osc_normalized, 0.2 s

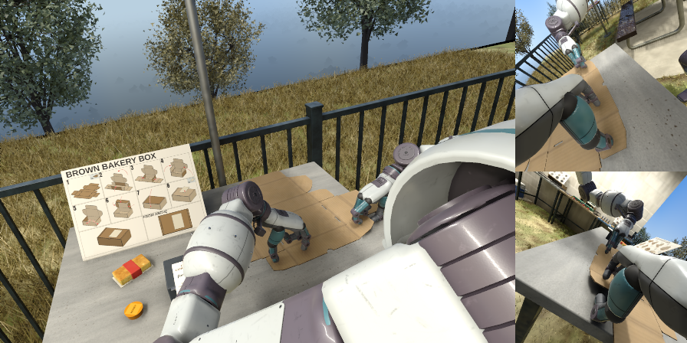R 612 -148 11, 0 30 -95, -1 95 30, 23, tips 24 28 133, 25 89 135, 8 54 93. L 607 134 22, 0 0 -100, -1 100 0, 50, tips 21 -10 153, 21 -106 154, 8 -54 91. Base. Camera -52 454 722, 82 -30 -49, -40 -91 -10

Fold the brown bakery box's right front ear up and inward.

[-0.001, 0.053, -0.006, -0.015, -0.010, -0.001, 0.60, 0.001, -0.007, 0.007, 0.000, 0.000, 0.000, 0.000, 0.000, 0.000, 0.000, 0.000, 0.000, 0.000, 0.000, 0.000, 0.14, 0.000, 0.000, 0.000, 0.000, 0.000, 0.000, 0.000, 0.000, 0.000, 0.000, 0.000, 0.000]
